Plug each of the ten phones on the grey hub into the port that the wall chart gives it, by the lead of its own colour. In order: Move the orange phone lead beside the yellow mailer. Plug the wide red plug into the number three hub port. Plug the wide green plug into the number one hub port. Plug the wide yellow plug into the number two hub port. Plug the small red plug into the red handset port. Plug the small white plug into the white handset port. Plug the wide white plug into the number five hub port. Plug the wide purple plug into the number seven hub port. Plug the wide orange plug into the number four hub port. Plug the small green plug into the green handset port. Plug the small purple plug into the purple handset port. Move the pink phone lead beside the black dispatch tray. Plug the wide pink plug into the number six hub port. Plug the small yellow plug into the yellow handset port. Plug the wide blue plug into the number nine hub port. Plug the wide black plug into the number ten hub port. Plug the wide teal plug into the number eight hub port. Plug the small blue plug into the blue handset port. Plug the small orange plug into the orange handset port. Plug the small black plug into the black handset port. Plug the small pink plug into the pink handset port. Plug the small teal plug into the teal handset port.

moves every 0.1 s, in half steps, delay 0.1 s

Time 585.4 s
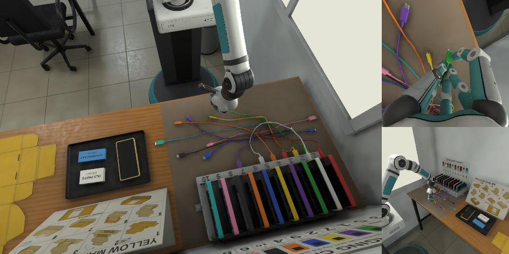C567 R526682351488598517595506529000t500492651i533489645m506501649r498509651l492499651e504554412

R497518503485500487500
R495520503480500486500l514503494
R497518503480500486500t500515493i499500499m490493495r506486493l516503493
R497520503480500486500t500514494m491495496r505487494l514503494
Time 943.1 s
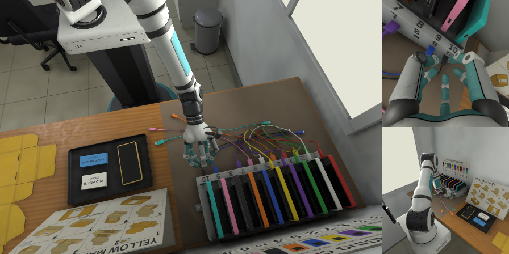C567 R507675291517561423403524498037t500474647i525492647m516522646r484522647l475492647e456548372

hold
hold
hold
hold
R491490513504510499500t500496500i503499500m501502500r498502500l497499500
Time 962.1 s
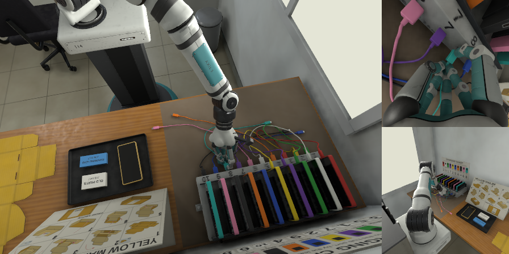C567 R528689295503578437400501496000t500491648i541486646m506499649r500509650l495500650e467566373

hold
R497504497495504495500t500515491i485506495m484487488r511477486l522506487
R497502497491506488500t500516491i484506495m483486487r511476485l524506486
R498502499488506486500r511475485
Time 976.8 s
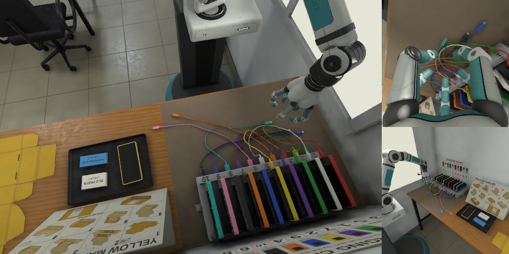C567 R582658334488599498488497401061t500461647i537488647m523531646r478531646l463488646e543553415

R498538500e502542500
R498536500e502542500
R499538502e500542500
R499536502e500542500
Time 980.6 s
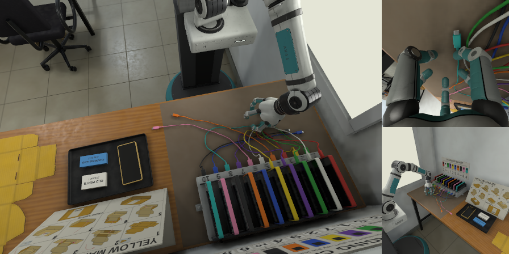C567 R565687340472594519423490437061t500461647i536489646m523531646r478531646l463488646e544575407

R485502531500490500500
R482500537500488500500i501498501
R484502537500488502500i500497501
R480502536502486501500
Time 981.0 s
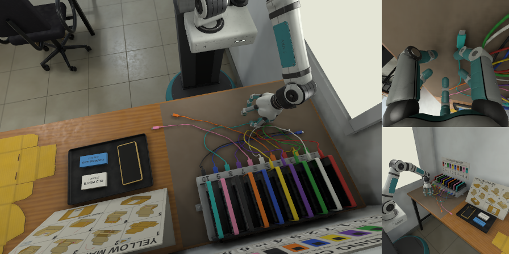C567 R562687347471594516428489432061t500461647i537490646m523531646r478531646l463488646e542570412

R476502537502484501500i500496501
R474502537502484501500
R474500537500484502500i500496501
R471502534500484502500i500496501
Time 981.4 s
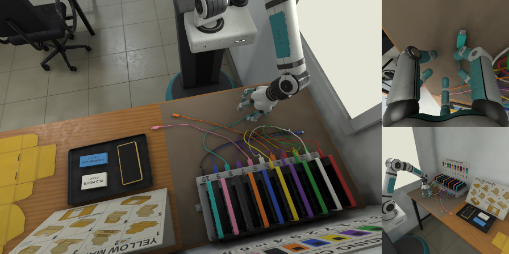C567 R558687353469594513435489424061t500461647i537489646m523531646r478531646l463488646e540567416

R469502532502484501500i500496501
R468502530502484500500
R468502529502484501500
R469502524502486501500
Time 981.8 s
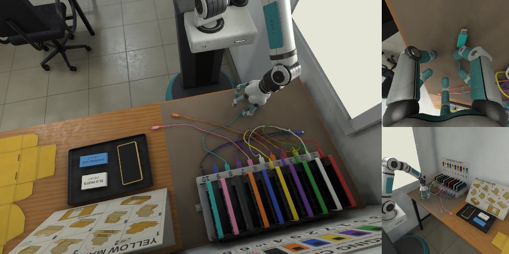C567 R552687359468594509446489416061t500461647i537488646m523531646r478531646l463488646e536562423

R471502517500488502500i500496501
R473502515500490502500
R475500514502494501500
R482492511502502501500i500498501
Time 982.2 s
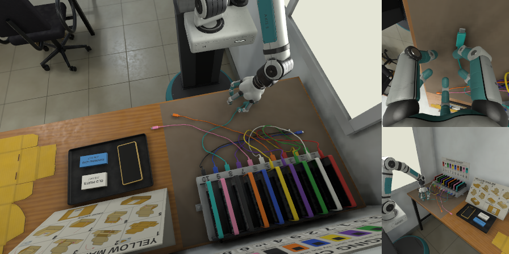C567 R547687362468594507452490413061t500461647i537486647m523531646r478531646l463488646e534560427

R494484508500512500500i500499501
R501480506500518498500i500501500
R505478503500520498500i500503499
R521482493500524498500
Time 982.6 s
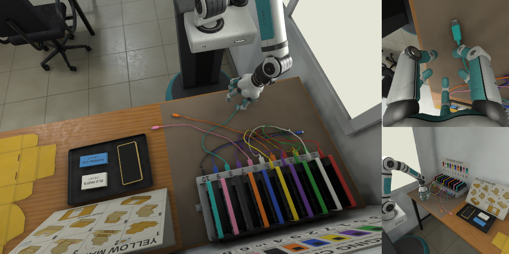C567 R547684363469595510444490418061t500461647i537485647m523531646r478531646l463488646e532560428

R539486484498530499500
R549490482497532497500
R551492481497532497500
R549490482499532496500
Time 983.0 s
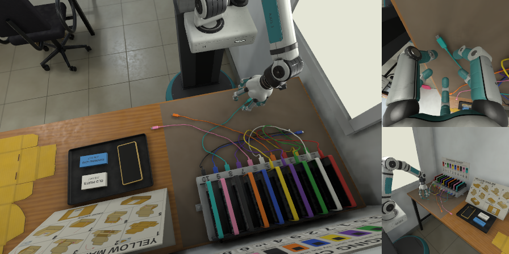C567 R557681359474595515425490435061t500461647i537488646m523531646r478531646l463488646e536562424

R551490479499532496500
R551490479497532497500
R551492479497532497500
R552490479497532497500
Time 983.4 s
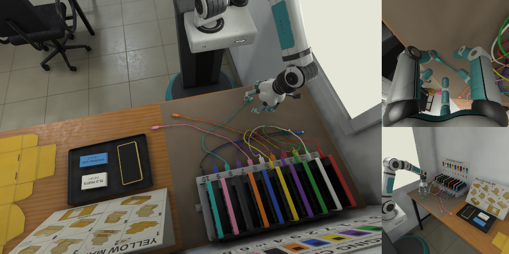C567 R568680355479596519413490452061t500461647i537488646m523531646r478531646l463488646e539565420

R551492479497530497500
R544496477497530497500
R537500474497530497500
R535504473497528497500
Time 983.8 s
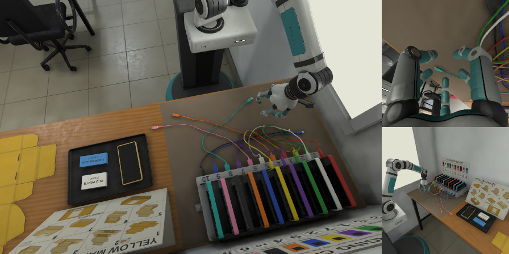C567 R580679349487597522403492477061t500461647i537488646m523531646r478531646l463488646e543569414

R535504473498528499500
R535504473498528499500
R535502473498528499500
R535500473497528497500
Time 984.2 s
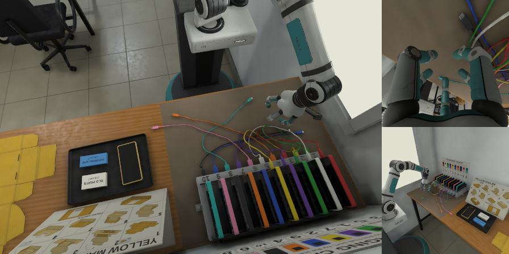C567 R588680343492597523400492498061t500461647i537488646m523531646r478531646l463488646e547574409

R533500475497526497500
R519498485498516499500
hold
hold
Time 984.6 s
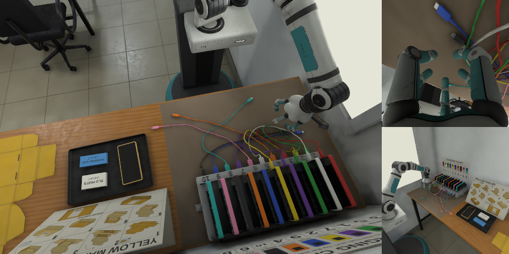C567 R593680339495597522401493511061t500461647i537488646m523531646r478531646l463488646e549577406

hold
hold
R505508495502500500500
R512518489
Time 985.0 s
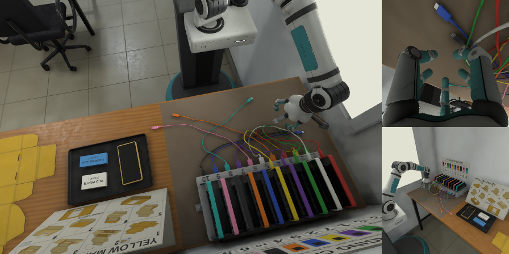C567 R593681339496597522401493511061t500461647i537488646m523531646r478531646l463488646e549578405

R515522486502500501500
R513520486
R506516492
R500510500
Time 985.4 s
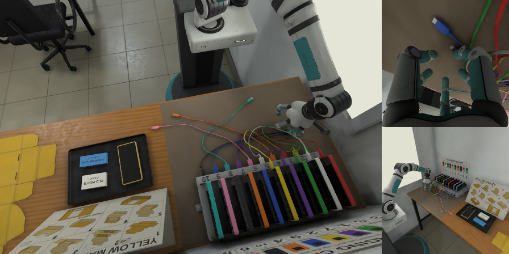C567 R596686336495597524401492511061t500461647i537488646m523531646r478531646l463488646e552583401

R499508502
R498508500
hold
R497504503502500500500
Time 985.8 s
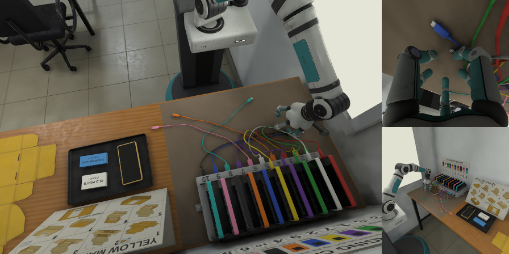C567 R596687336495597523401492511061t500461647i535488645m523531646r478531646l463488646e552583401

Ri502499502
hold
Ri503499502
Ri503499502
Ri504499502
R495504512502498500500
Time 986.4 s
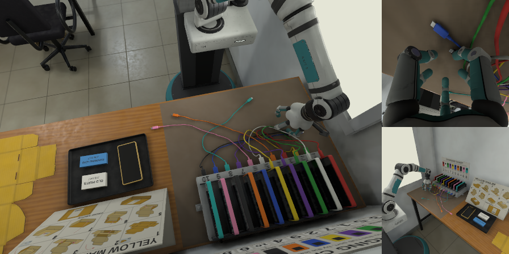C567 R596687336495597523401493511061t500461647i535488646m523531646r478531646l463488646e552583401

R492504518502496500500
R491504523502494501500i504499502
R491504523502494501500
R491502523502494500500i504499502
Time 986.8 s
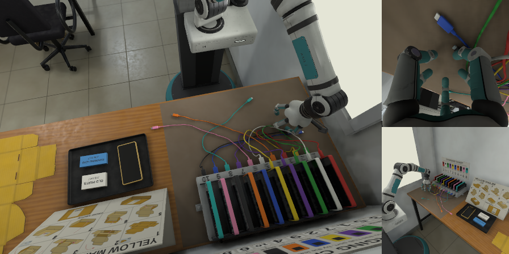C567 R595687339494597523401493507061t500461647i536488646m523531646r478531646l463488646e551581403

R491502521502494500500i504499502
R493500512
hold
Ri499500499
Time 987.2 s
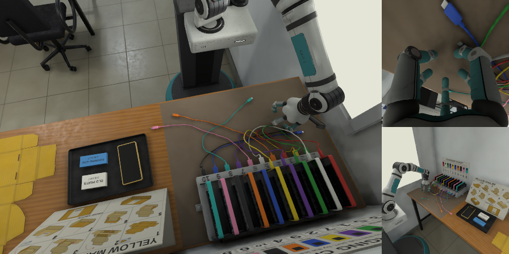C567 R594688342494597524400493505061t500461647i539487648m523531646r478531646l463488646e551580405

Ri498500498
hold
hold
Ri499500500
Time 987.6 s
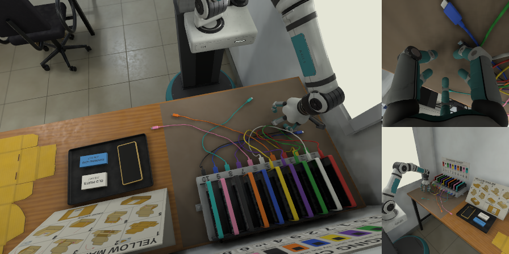C567 R594688342494597524400493505061t500461647i537488646m523531646r478531646l463488646e551580404

hold
hold
hold
hold
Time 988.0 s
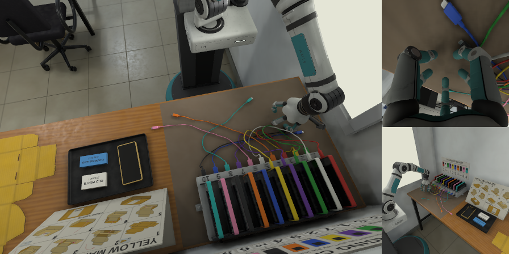C567 R594688342494597524400493505061t500461647i537488647m523531646r478531646l463488646e551580404

hold
hold
hold
hold
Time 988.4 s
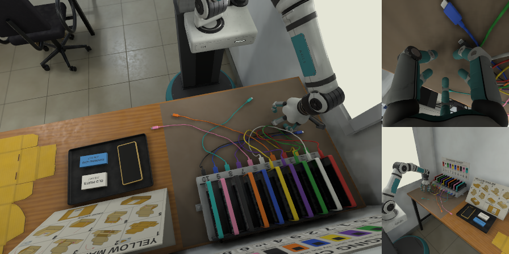C567 R594688342494597524400493505061t500461647i537488647m523531646r478531646l463488646e551580404

R504484499500514500500
R507474494500528500500
R509478485502530500500
R510490475504528501500
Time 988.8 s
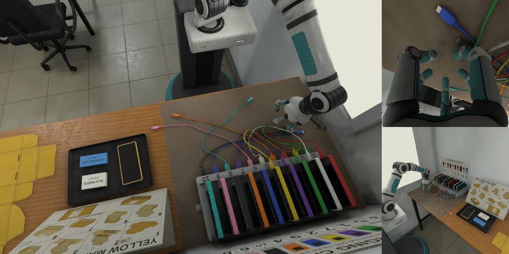C567 R596684340498597525402492520061t500461647i537488647m523531646r478531646l463488646e550580404

R509496471504526501500
R508498473502524500500
R503506481502514500500
R500514492
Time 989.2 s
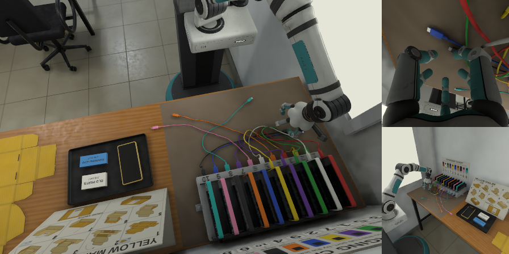C567 R598684335501596527407491535061t500461647i537488647m523531646r478531646l463488646e551584400

R500516498
R499512502
R493506512498496499500
R489500521498492499500
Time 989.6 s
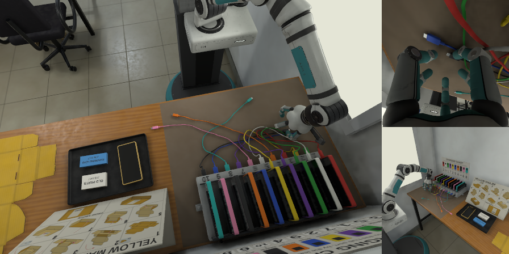C567 R598687335501596527407491534061t500461647i536487647m523531646r478531646l463488646e551585399

R485498524500490500500
R485498524500490500500i501501500
R487498522500488500500
R487498522500488500500
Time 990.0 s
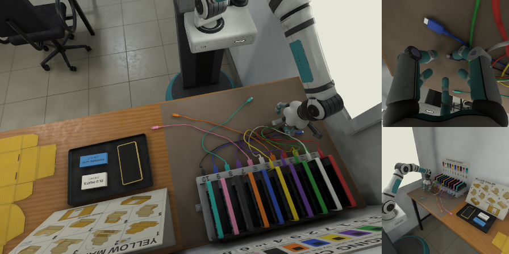C567 R595687340499596527404492527061t500461647i537488647m523531646r478531646l463488646e550582402

R483498523500486500500
R478498526500484500500
R476498527500482500500
R477496524500482500500
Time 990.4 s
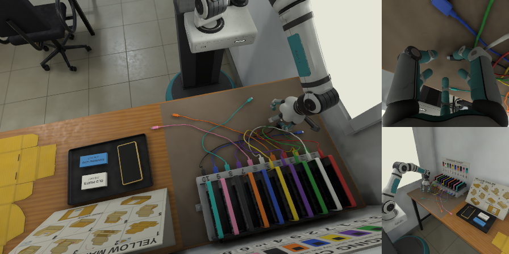C567 R592687344497596527402492517061t500461647i537488647m523531646r478531646l463488646e549579405

R485498516
hold
hold
hold
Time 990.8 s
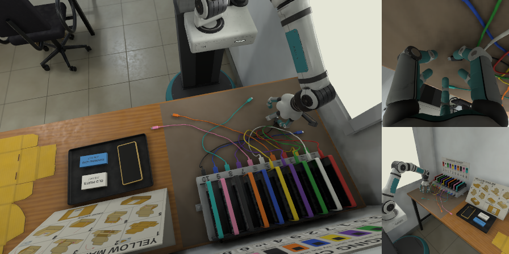C567 R590687346495596526401492511061t500461647i537488647m523531646r478531646l463488646e548576407

hold
R490486494502490500500
R483478488502480501500
R476484487500478500500
R472496488500478500500
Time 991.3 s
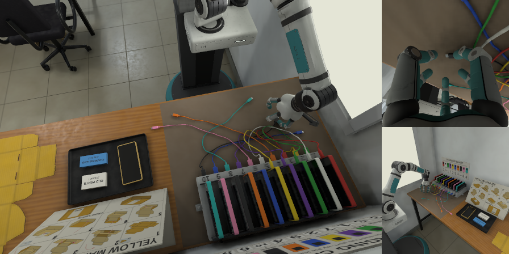C567 R587685345492596527400491501061t500461647i537488647m523531646r478531646l463488646e547576406

R472500488500480500500
R475500490500482500500
R482504494500488500500
R492508500
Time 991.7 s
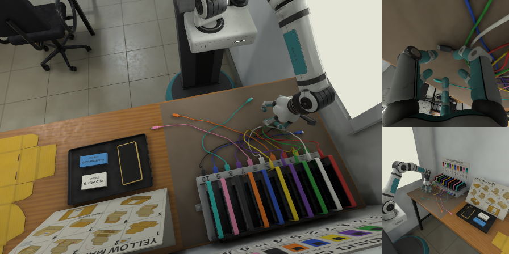C567 R582685342489596526401491488061t500461647i537488647m523531646r478531646l463488646e547577405

R499510502
R499508502
hold
R498500500
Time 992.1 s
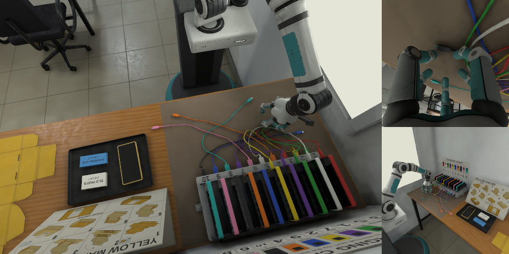C567 R582687342488596525401491486061t500461647i537488646m523531646r478531646l463488646e547577405

hold
Ri500499500
hold
hold
R499492502
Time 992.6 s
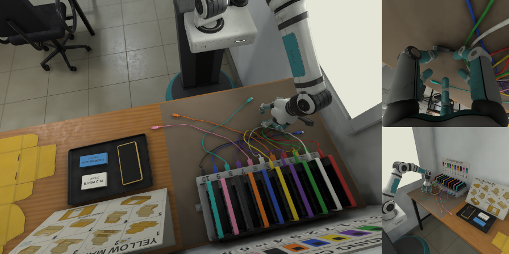C567 R582688342488596525401491486061t500461647i537488646m523531646r478531646l463488646e547578405

R500488500
R501490498
R505496495
R503502495
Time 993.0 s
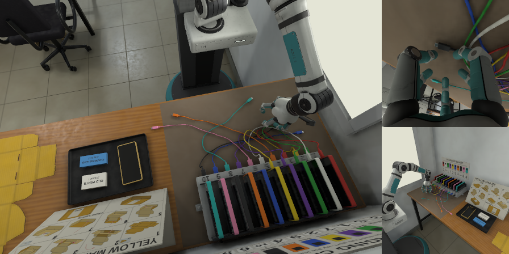C567 R582686341488596526401491486061t500461647i537488646m523531646r478531646l463488646e547578404

R500504498
R496506501
R497506503
R496504507500498500500i500501500
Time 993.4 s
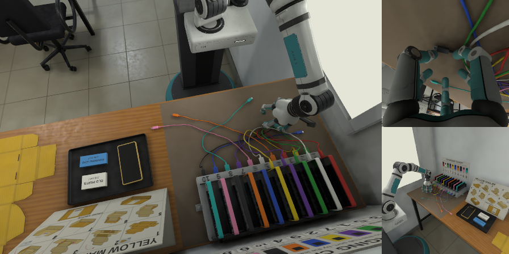C567 R583687341488596525401491486061t500461647i536487646m523531646r478531646l463488646e547578404

R493502512
R491502515500498500500
R491502515i501500501
R490500519502494501500
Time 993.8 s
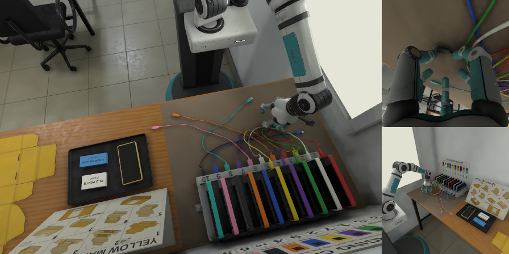C567 R582688342488596525401491485061t500461647i536488646m523531646r478531646l463488646e547577405

R488500526502492501500
R484502529500492500500i500500501
R484502529500492500500
R486502528502492501500
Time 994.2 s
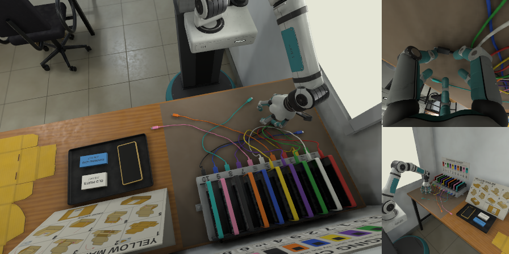C567 R580688346487596524402491481061t500461647i537488646m523531646r478531646l463488646e546574408

R486502528502494501500
R490502519502496500500i500499501
R494502510
hold
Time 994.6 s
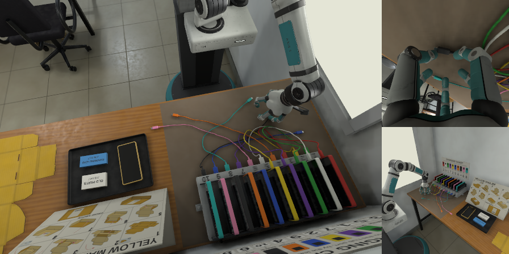C567 R578687351486596523403492476061t500461647i537489647m523531646r478531646l463488646e544572411

hold
R491502515502498501500
R486502526i501498501
R483502531502496501500
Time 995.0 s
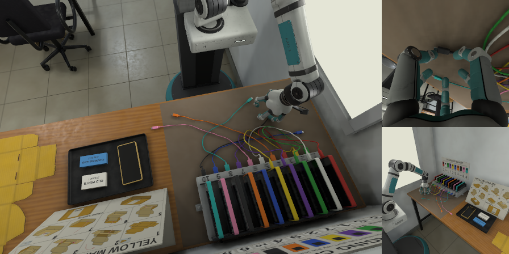C567 R577687352486596523403492476061t500461647i537489647m523531646r478531646l463488646e544571412

R481502530
R481502530502496501500
R482498527
R492482518502506500500
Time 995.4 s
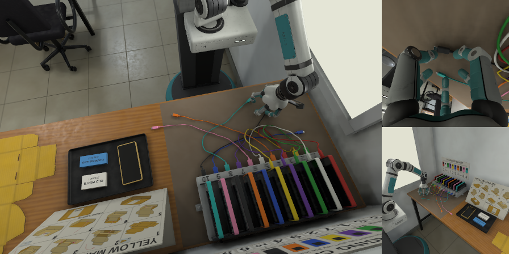C567 R574687358485596523404491473061t500461647i537488647m523531646r478531646l463488646e542567416

R505468505500516500500i499499500
R527468485500526500500i499500500
R545480474500532500500i499501499
R552490469500534500500
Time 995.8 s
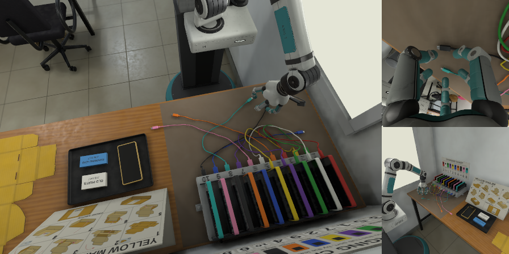C567 R577682357488596525401491487061t500461647i537487647m523531646r478531646l463488646e542568416

R554490468500534500500
R552488467498536499500
R552488467498536499500
R544494469498532499500
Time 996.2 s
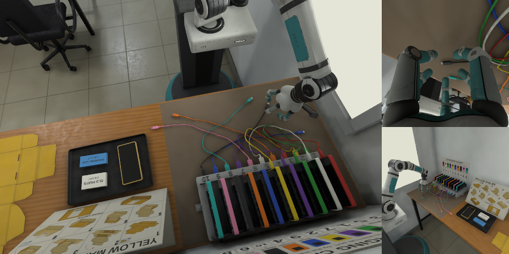C567 R590680349495596526401491514061t500461647i536488647m523531646r478531646l463488646e547573410

R534502471498530499500
R530504470498530499500
R529504468498530499500
R529504468498530499500
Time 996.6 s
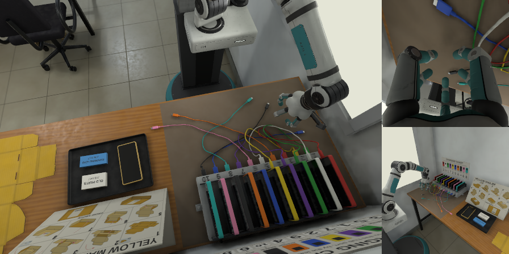C567 R598681342501597526407492537061t500461647i537488647m523531646r478531646l463488646e550578405

R528504472498530499500
R517502484498518500500
hold
hold
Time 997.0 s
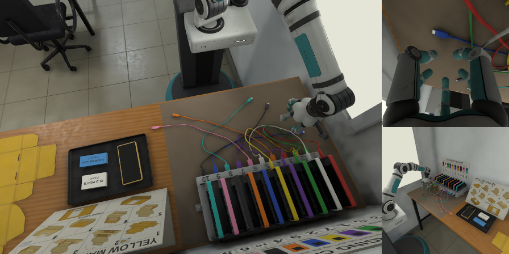C567 R603682337505597524415492552061t500461647i537488647m523531646r478531646l463488646e551581403

hold
hold
R502506493
R509516485500500498500
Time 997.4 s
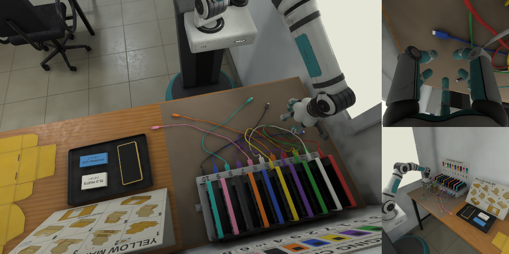C567 R603682337505597524415492551061t500461647i537488647m523531646r478531646l463488646e551581403

R510520483
R509518485
R506514490
R501510498
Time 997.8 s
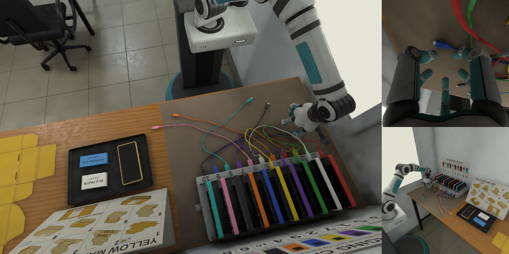C567 R606686333506597524415492551061t500461647i537488646m523531646r478531646l463488646e553587399

R498508500
R499508502
R499506502500502500500
hold
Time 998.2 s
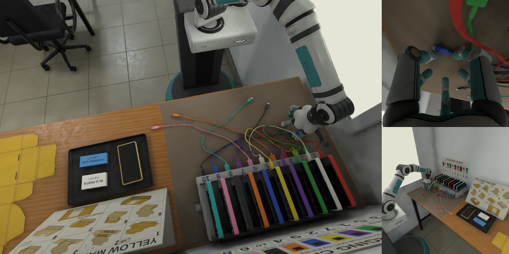C567 R606688333506597523415493552061t500462647i536488646m523531646r478531646l463488646e554587399

Ri502499501
hold
hold
R493502506502492500500
R491502506504484499500t500499500i503499502
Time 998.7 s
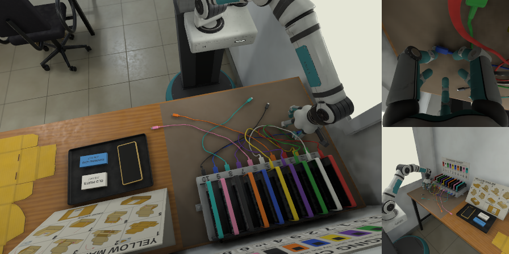C567 R606688333506597523414493550061t500462647i536488646m523531646r478531646l463488646e554587399

R492502508504482501500
R490500511504482501500
R486500520506480501500
R482502529506478501500
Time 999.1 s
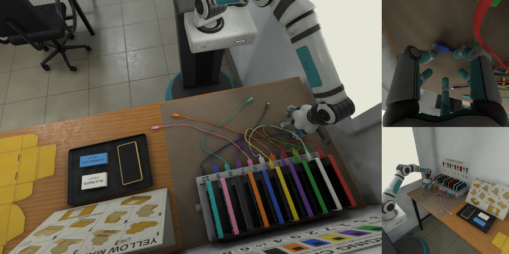C567 R604687334503597526408493539062t500461647i537487647m523531646r478531646l463488646e554587399

R483504531506478501500
R481504533506480501500i501502501
R480504534504478501500
R476504535504476501500i500503500
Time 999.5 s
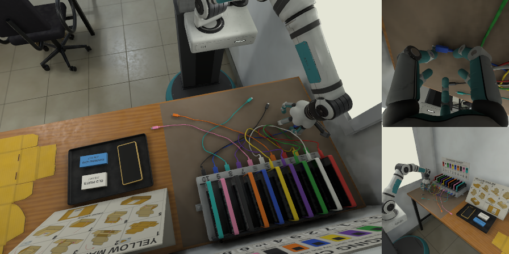C567 R601687341498596528403492522062t500461647i538486647m523531646r478531646l463488646e553583402

R474504535504476501500i500504500
R474504535502476501500
R476504535502474501500
R477500532502474501500
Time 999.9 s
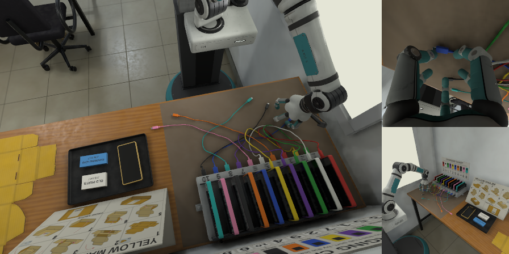C567 R596687347493596527400492504062t500461647i538488646m523531646r478531646l463488646e552579406

R484484520502478500500i500502501
R493468506500480500500
R500464498498474499500i499499500
R501472498497468497500
